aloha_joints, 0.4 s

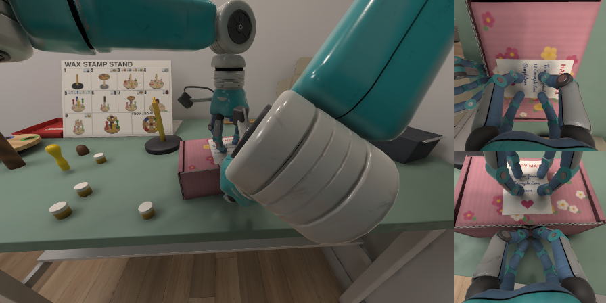R joints 97 17 -115 121 32 -83 -90, 401 -40 903, 73 6 -68, -38 -79 -48, 13, tips 0 -13 123, 13 0 123, 0 14 124, -13 0 123. L joints 80 10 -67 63 76 -90 -58, 487 -27 937, 0 -1 -100, 57 82 -1, 35, tips 0 25 124, 23 0 123, 0 -23 123, -28 0 125. Torso joints 485. Base. Head -3 30. Camera 166 -5 1103, 86 -5 -50, -5 -100 0
[1.403, 0.177, -1.177, 1.103, 1.335, -1.569, -1.013, 0.28, 0.000, 0.025, 0.124, 0.023, 0.000, 0.123, 0.000, -0.023, 0.123, -0.028, 0.000, 0.125, 1.695, 0.296, -2.010, 2.107, 0.565, -1.453, -1.569, 0.10, 0.000, -0.013, 0.123, 0.013, 0.000, 0.123, 0.000, 0.014, 0.124, -0.013, 0.000, 0.123, 0.485, 0.000, 0.000, 0.000, -0.054, 0.524]

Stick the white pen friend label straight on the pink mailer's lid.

[1.377, 0.191, -1.182, 1.213, 1.329, -1.588, -0.927, 0.26, 0.000, 0.023, 0.123, 0.023, 0.000, 0.123, 0.000, -0.024, 0.123, -0.023, 0.000, 0.123, 1.694, 0.297, -2.011, 2.104, 0.565, -1.451, -1.570, 0.12, 0.000, -0.014, 0.124, 0.014, 0.000, 0.123, 0.000, 0.014, 0.124, -0.013, 0.000, 0.123, 0.485, 0.000, 0.000, 0.000, -0.053, 0.524]
